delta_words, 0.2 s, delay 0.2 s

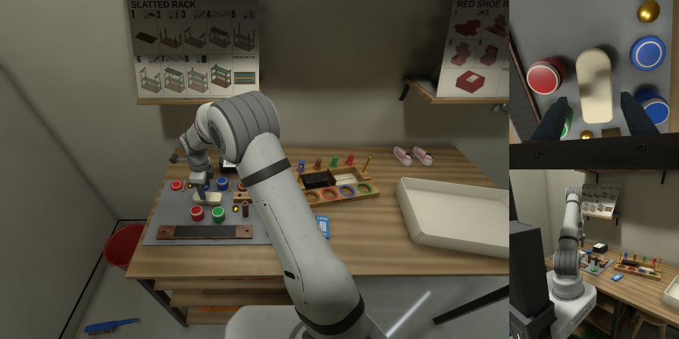R -188 639 552, 0 100 0, 7 0 100, 62. Base. Head 0 44. Camera 733, 0 69 72, 100 0 0

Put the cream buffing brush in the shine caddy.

R down 13 away 1 tipaway 0
